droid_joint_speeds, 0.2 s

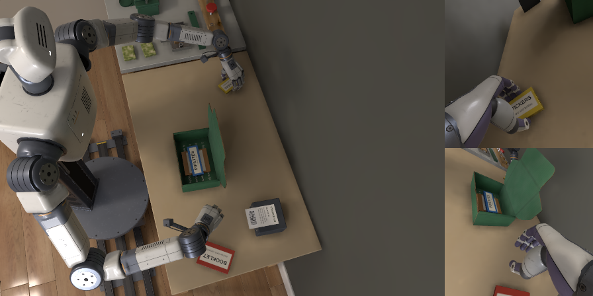R joints 26 38 -24 93 75 -73 -48, 537 -207 908, 3 8 -100, 38 92 9, 32, tips 15 24 124, 21 70 125, 4 71 125, -12 71 121, -27 72 110. L joints 29 46 -28 54 88 -56 -66, 573 448 795, 0 0 -100, -75 67 0, 51, tips 16 -13 124, 21 -79 126, 4 -79 125, -13 -79 122, -27 -75 109. Torso joints 781. Base. Camera 523 -508 2268, 3 40 -92, 99 10 8

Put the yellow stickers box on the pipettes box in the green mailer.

[-0.01, 0.00, 0.00, 0.01, 0.00, 0.00, 0.00, 0.67, 0.000, 0.000, 0.000, 0.000, 0.000, 0.000, 0.000, 0.000, 0.000, 0.000, 0.000, 0.000, 0.000, 0.000, 0.000, -0.03, 0.12, 0.01, 0.24, -0.02, -0.05, 0.19, 0.62, 0.000, 0.000, 0.000, 0.000, 0.000, 0.000, 0.000, 0.000, 0.000, 0.000, 0.000, 0.000, 0.000, 0.000, 0.000, 0.000, 0.000, 0.000, 0.00]
